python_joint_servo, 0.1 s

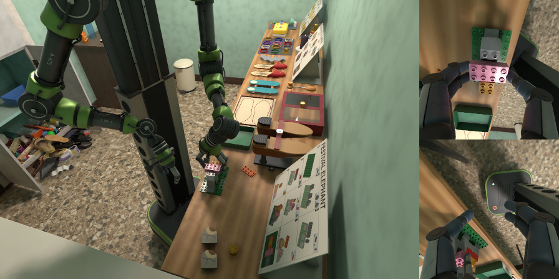R joints -46 -47 116 -40 -46 -111, 191 -179 93, 0 0 -100, -100 0 0, 54, tips 0 -36 145, 12 35 146, -12 35 147. L joints -39 -4 90 36 -102 68, 294 -31 94, 2 1 -100, -89 -45 -2, 57, tips 0 36 145, 12 -38 146, -12 -38 147. Torso joints 816. Base. Camera 803 -517 869, -54 52 -66, 74 67 -8
right.servo_j([-0.811, -0.818, 2.023, -0.693, -0.811, -1.946])
right.gripper.move(0.054)
right.move_thumb(0.000, -0.036, 0.145)
right.move_index(0.012, 0.035, 0.146)
right.move_middle(-0.012, 0.035, 0.147)
left.servo_j([-0.683, -0.067, 1.566, 0.623, -1.773, 1.195])
left.gripper.move(0.057)
left.move_thumb(0.000, 0.036, 0.145)
left.move_index(0.012, -0.038, 0.146)
left.move_middle(-0.012, -0.038, 0.147)
torso.move(0.816)
base.move(0.000, 0.000, 0.000)

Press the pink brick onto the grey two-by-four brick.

right.move_middle(-0.012, 0.036, 0.147)
left.servo_j([-0.684, -0.058, 1.550, 0.623, -1.767, 1.192])
left.gripper.move(0.042)
left.move_thumb(0.000, 0.005, 0.135)
left.move_index(0.012, -0.009, 0.139)
left.move_middle(-0.012, -0.009, 0.140)
